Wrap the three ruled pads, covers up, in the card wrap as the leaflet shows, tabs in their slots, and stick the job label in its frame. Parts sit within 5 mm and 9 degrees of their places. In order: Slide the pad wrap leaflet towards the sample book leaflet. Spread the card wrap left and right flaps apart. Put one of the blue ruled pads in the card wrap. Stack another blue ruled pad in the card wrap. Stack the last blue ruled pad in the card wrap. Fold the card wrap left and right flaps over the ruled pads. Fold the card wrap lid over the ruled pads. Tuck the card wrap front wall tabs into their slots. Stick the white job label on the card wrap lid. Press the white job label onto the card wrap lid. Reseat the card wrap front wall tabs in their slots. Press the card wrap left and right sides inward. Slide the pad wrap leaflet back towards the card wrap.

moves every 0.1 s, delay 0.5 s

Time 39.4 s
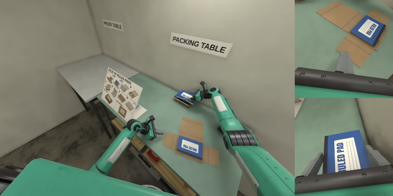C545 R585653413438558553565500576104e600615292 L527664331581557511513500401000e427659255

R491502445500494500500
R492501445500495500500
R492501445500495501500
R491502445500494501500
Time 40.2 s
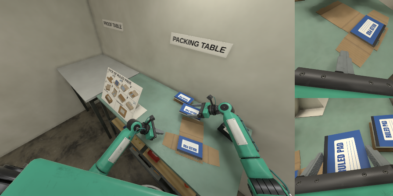C545 R579652368431558544553499585104e617638252 L527664332582557511513500401000e427659255

R492502446500494501500
R491504447500495500500
R488514457500496500500
R486524469500497500500
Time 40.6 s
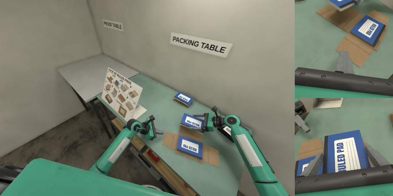C545 R575653344428558538547500588104e622641232 L527664332582557511513500401000e427659256

R489519484500498501500
hold
hold
hold
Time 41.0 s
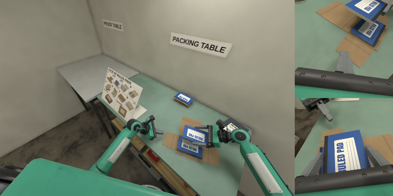C545 R572655321425558533540500592104e625639212 L527664332582557511513500401000e427659256

hold
hold
R495509502499500499500
R491518504
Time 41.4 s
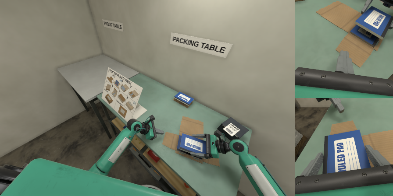C545 R568662313424557530537500593104e623640204 L527664332581557511513500401000e427659256

R492517503499500500500
R497511500
R499505499
hold
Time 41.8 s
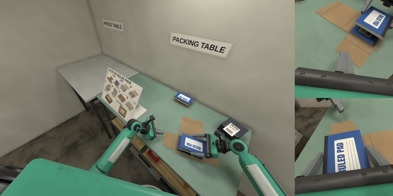C545 R568662313424557530537500593104e623640204 L527664332581557511513501401000e427659256

hold
hold
R499500499500500500514
hold
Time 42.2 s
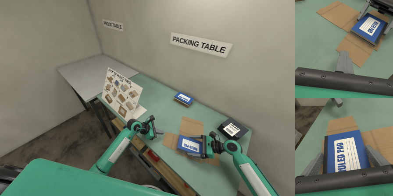C545 R566669314424558529537501593104e621642206 L527664332581557511513500401000e427659256

R499499499
hold
R501488502
R504470508500501500500
R507465521500503500500
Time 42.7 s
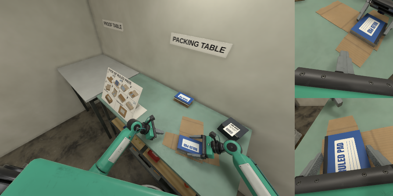C545 R566669314424558530537501593110e621642206 L527664332581557511513500401000e427659256

R508477538500505500500
R508489549500506500500
R507493552500506500500
R508493551500506499500
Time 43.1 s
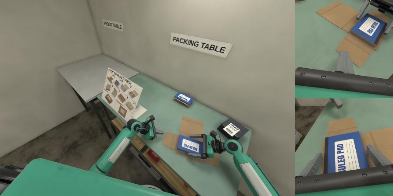C545 R566668315424558530537501593110e621642206 L527664332581557511513501401000e427659256

R508493550501506499500
R508493550501506500500
R508493551501506500500
R509493552501507499500
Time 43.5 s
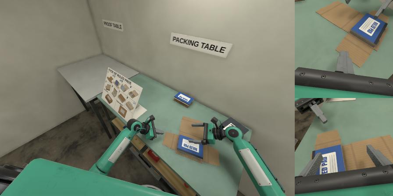C545 R570657333426558535544502590110e622642219 L527664332581557511513500401000e427659256

R509493551500507499500
R508493551500507499500
R508493551501506499500
R509493551501506499500
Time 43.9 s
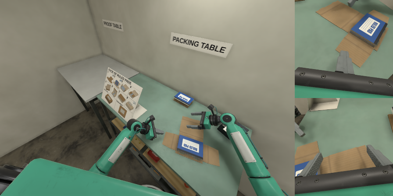C545 R574655355429557541551501586110e619641238 L527664332581557511513501401000e427659256

R509493551500507499500
R509495550500507499500
R509498548501506499500
R509505542501505499500
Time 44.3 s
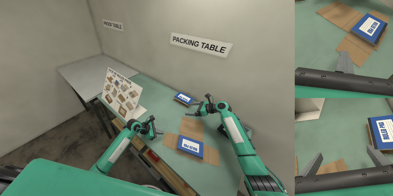C545 R578652378434558548559501581110e614637257 L527664332581557511513501401000e427659255

R510514534
R507515522
R503507508
hold
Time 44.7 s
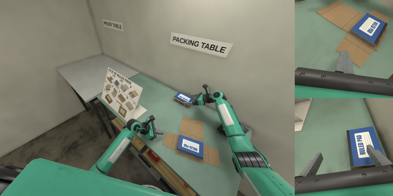C545 R582649400439558553566501575110e608628276 L527664331581557511513500401000e427659255

R500499497500500500500
R500500498
hold
R499499499
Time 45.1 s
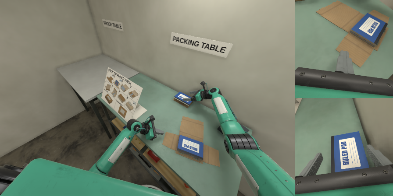C545 R586654414440558555568500573110e600617290 L527664331581557511513500401000e427659255

R495502503
R490510511
R487514513
R489514509
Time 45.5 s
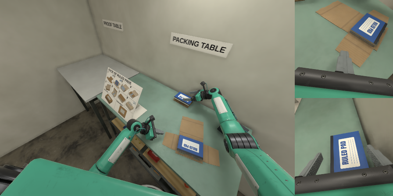C545 R586654414440558555568500573110e600616291 L527664331581557511513500401000e427659255

R495512504
R498510500
R499507497
R498502496
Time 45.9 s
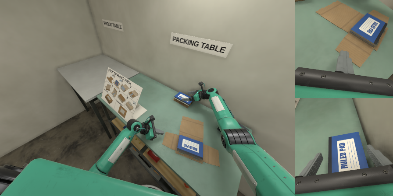C545 R584657417440558555568500573110e597613295 L527664331581557511513501401000e427659255

hold
hold
hold
hold
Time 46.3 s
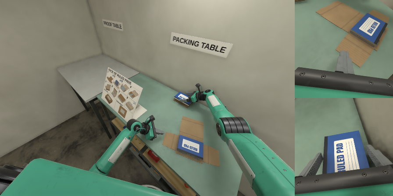C545 R582663420440558556568500573110e591603303 L527664331582557511513500401000e427659255

R499497496501500500482
hold
hold
hold
R499497496
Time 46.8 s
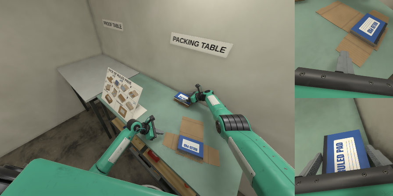C545 R582664420440558556568500573110e590601304 L527664331582557511513500401000e427659255

R501489493
R502480490
R503475488
R502474489
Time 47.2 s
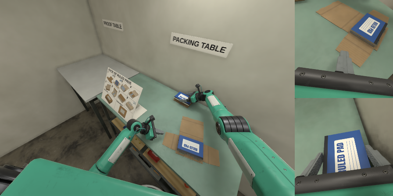C545 R582664420440558556568500573105e590602304 L527664331582557511513500401000e427659255

R500481478500498501500e518518478
R496489459500496500500
R494495446500494500500
R493497443500493501500
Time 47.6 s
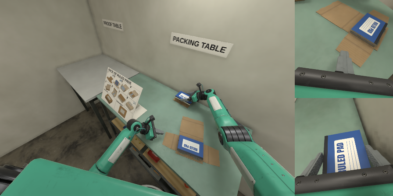C545 R583659417441558556568499573104e594611297 L527664331582557511513500401000e427659255

R493498444500494501500
R493499444500494501500
R492499444500493501500
R493499444500494501500
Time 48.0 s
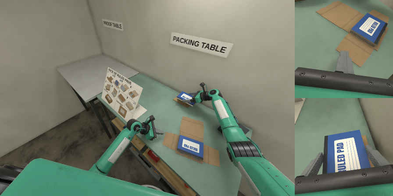C545 R582653404439558554566499575104e603623284 L527664331582557511513500401000e427659255

R493498444500494501500e516509457
R493499444500494500500
R493499445500494500500
R493499445500493501500
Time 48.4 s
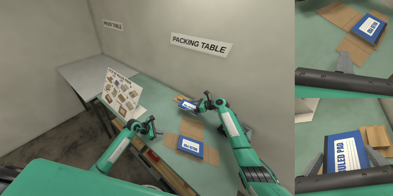C545 R579653380434558548559500581104e611635264 L527664331582557511513500401000e427659255

R493499445500493501500
R493499444500494500500
R493499444500494500500
R493499445500494501500
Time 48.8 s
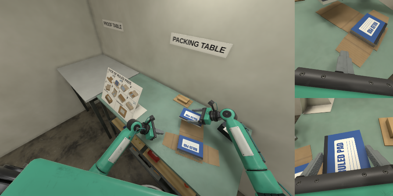C545 R576653356431558543552500585104e618640244 L527664332582557511513500401000e427659256

R490508453500495501500
R486521465500496500500
R488521479500497500500
hold
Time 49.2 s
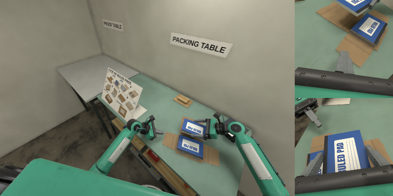C545 R573653332427558536544500590104e623641224 L527664332582557511513500401000e427659256

R499501498
hold
hold
R496505501
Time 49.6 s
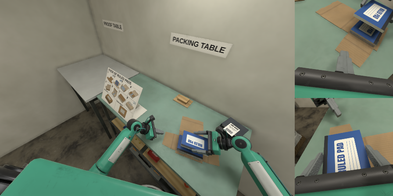C545 R568659314424558531538500593104e625639207 L527664332581557511513501401000e427659256

R492515503499499500500
R491518503
R495513501
R498507500
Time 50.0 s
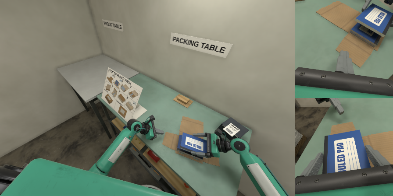C545 R568660313424558530537500593104e624639205 L527664332581557511513500401000e427659256

hold
hold
hold
R500499499
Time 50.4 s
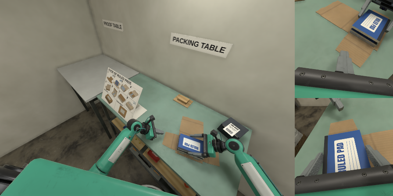C545 R566666315424558529536501593104e622641206 L527664332581557511513500401000e427659256

hold
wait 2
R500499499500500500514
hold
hold
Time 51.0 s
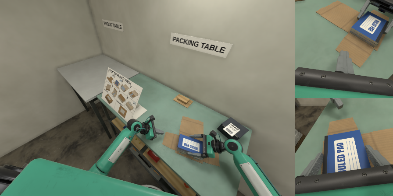C545 R566667315424558529536501593104e621642206 L527664332581557511513500401000e427659256

hold
R499497500
R499492499
R502486498
R510482495
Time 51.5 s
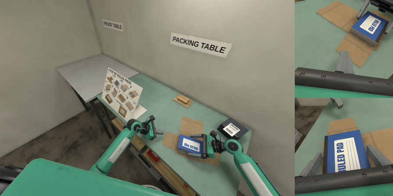C545 R566667315424558529536501593110e621642206 L527664332581557511513500401000e427659256

R516482493
R511489495
hold
hold
hold
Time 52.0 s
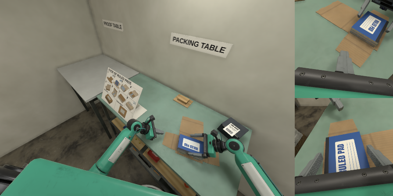C545 R566665314424558529536501593110e623641206 L527664332581557511513500401000e427659256

R499499499
R499499499500500500460
R510499496500505500460
R526499493500512499460
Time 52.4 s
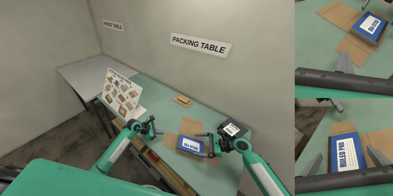C545 R571660313424558529536501593110e626638205 L527664332581557511513501401000e427659256

R536498490501515499460
R538498490501516500460e498493468
R538499491500517500460
R538499491500517500477
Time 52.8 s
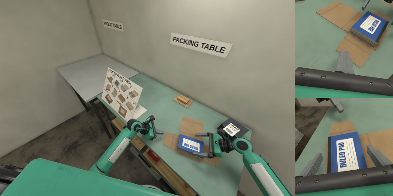C545 R571660313424558529536501593102e626638205 L527664332581557511513500401000e427659256

R537498491500517499500
R536499490500517499500
R533505485501513500500
R531512477501507500500
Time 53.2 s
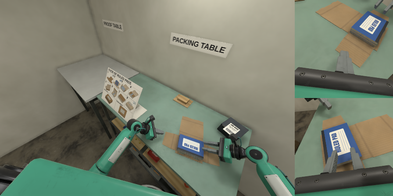C545 R585659310431558544555500584023e627634192 L527664332581557511513501401000e427659256

R521512480
R509505490
hold
R498499500
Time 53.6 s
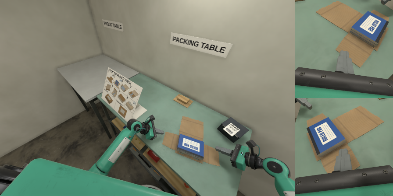C545 R602659306445558560574500567000e624631179 L527664332581557511513500401000e427659256

R498499500
hold
hold
R498499500
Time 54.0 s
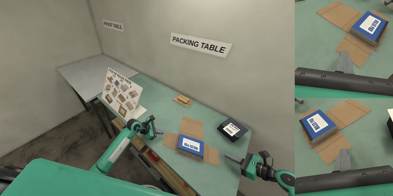C545 R612663299449557564578500562000e621629172 L527664332581557511513501401000e427659257

hold
R498498499
hold
hold
R495510500500501500500 L501510498499500500500
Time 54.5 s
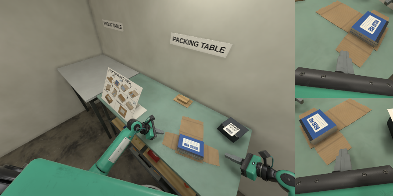C545 R612663299449557564578500563000e621629172 L527664332581557511513501401000e427659256

R492520500 L503519497e505501493
R493518500 L503517497
R496511500 L502511498
R496507500499500499500 L502508498
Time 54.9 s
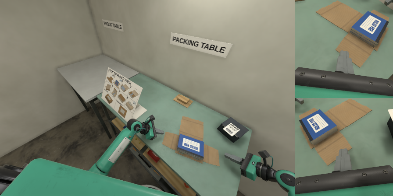C545 R611663299449557564578500563000e621629172 L527664332581557511513500401000e427659256

R497505500 L501505499
R497502500 L501502499
R496500500 L502500498
R496499501 L503500497
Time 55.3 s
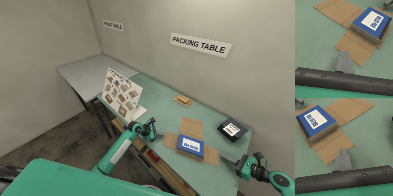C545 R609669299449557564579500562000e618631173 L528669332581557511513499401000e428660254

R496498501 L503499498
R497495501 L503496499
R497491500 L502492499500500500500
R495486501 L503486498
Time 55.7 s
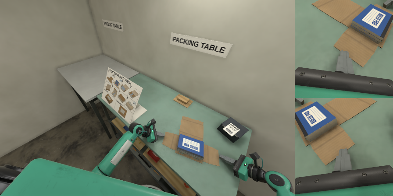C545 R608672300450558564579500562000e618632173 L529672331581557511513500401000e428660254

R493483501 L504483497
R490481503 L508481495
R487480504 L512481494
R484482505 L515482493e516501502
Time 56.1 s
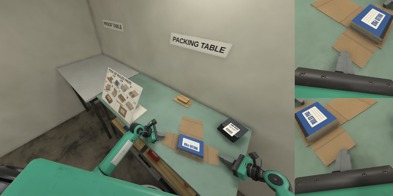C545 R607672300450558564579500562000e618632173 L530672331581557511514500401000e429660254

R484485505 L515485493
R494487502 L505487497
R506491497 L492491503
R517504492 L480504508
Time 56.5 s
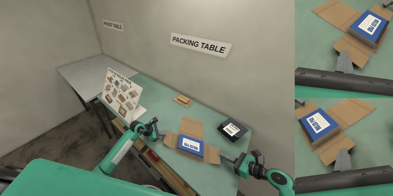C545 R606666301450559564579500562000e620631173 L531667330581558511514500401000e430660255

R521519489 L475519509
R515528492 L481528506
R507529496 L490529502e494501491
R502522499 L497523500
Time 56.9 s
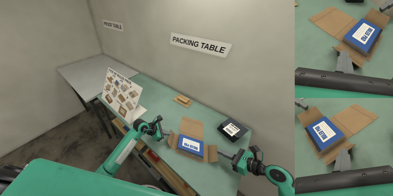C545 R601659303450558564579500562000e621630174 L536659328581558511513500401000e435660256

R500514499 L499514499
R499505499 L499506499
hold
R498500499500500500500
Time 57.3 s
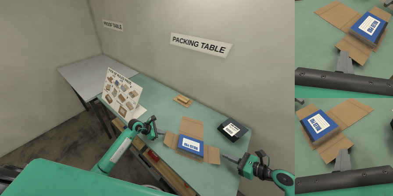C545 R609665299450558564579500562000e620630172 L529666332581557511513500401000e428660256

hold
L499501499
R497499501 L501499498500499501500
R494498503 L504497497
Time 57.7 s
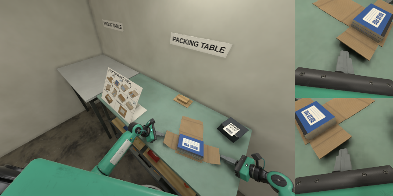C545 R610672300450558564579500562000e618632173 L528672332581557511513500401000e428660254

R489497505 L509496496
R487495505 L511495495
R486489504500501500500 L511489494
R486482504 L511482494
R484478505 L514478493
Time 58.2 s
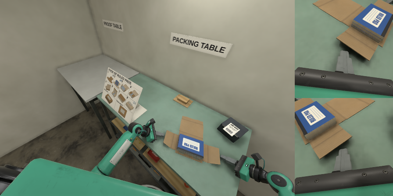C545 R610672300450558564579500562000e618632173 L528672332581557512514500401000e428660254

R482477507 L517477492e519500502
R478480509 L521480491
R474484510 L525484489
R471490511502498498500 L526491488502502500500
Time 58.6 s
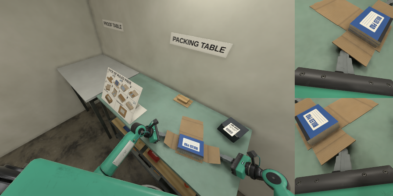C545 R605670302450558564579500561000e618633174 L533670330581558512514500401000e431660253

R469496510503496496500 L527496488505503500500
R473501509505495495500 L524501489507505501500
R477504507506494494500 L520504490508506501500e509500502
R483508504505494493500 L513508492508506501500e504500501
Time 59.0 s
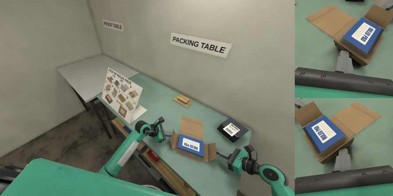C545 R597661305450558564579500561000e619633176 L541661327581558512514500401000e438661255

R488510502504494494500 L509511494507505501500e499500501
R494509501 L504509497505504500500e498500501
R496507500 L501507498e499500500
R496504501497504504500 L503503497500500500500
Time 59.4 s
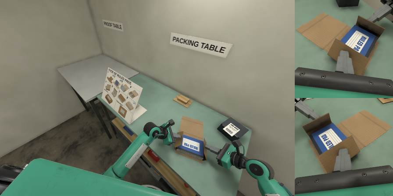C545 R585659310450558565576493565000e617637181 L552659322581558512510506401000e445660256

R494501502494507507500 L507500496
R496500501495505505500 L505499496
hold
hold
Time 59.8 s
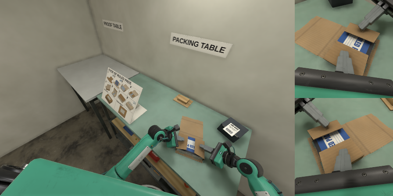C545 R580663311450558564570484569000e616639183 L557663320581557512503517401000e445660256

hold
hold
hold
hold
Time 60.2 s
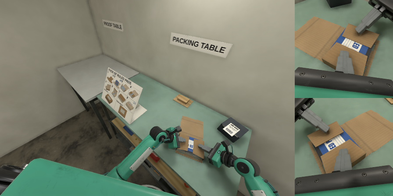C545 R579664312450558564575492565000e613641184 L560664319581557512503517401000e447660255

L498499499
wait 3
R495498496500506505540 L499500499
R492497493501512509540
R488496492504515508540
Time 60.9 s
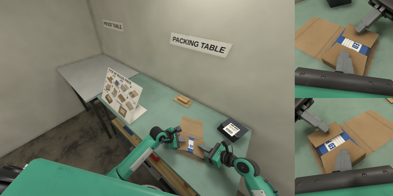C545 R579664312450558564575493565000e613641184 L559664319581557512503517401000e447660255

R484498494506516506540
R480499498508517505540 L499500500
R479499500509517504540 L499500500
R480499501510517503532
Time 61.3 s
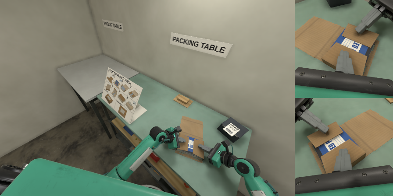C545 R578664311450557566578495563000e611641182 L559664318581557512502517401000e446660255

R482501501510516503500 L499498501
R489505500509514502500 L501490506498499500500
R496508499507511501500 L505483515497499500500
R500507499 L512485528496499499500
